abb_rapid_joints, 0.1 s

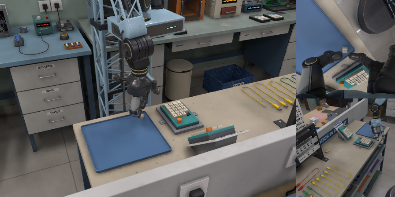R joints 51 41 28 121 -32 31 -129, 530 -239 40, -5 7 -100, -63 77 9, 15, tips 0 -20 158, 30 124 157, 0 18 160, -30 123 159. Torso joints 564. Camera 1317 -691 686, -71 44 -55, 52 86 1
MoveAbsJ [50.8,40.6,27.5,120.8,-31.9,30.7,-128.8], vmax, fine, tool0;
g_MoveTo 15.4;
Set_thumb [0.0,-20.4,157.8];
Set_index [30.3,124.2,156.9];
Set_middle [0.0,18.3,160.0];
Set_ring [-30.3,122.9,158.7];
Set_torso [563.6];

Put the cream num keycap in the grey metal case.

MoveAbsJ [50.0,41.7,26.5,120.7,-32.8,29.6,-128.1], vmax, fine, tool0;
Set_thumb [0.0,-20.4,157.7];
Set_index [30.3,123.9,157.3];
Set_middle [0.0,18.1,159.9];
Set_ring [-30.3,125.5,156.2];
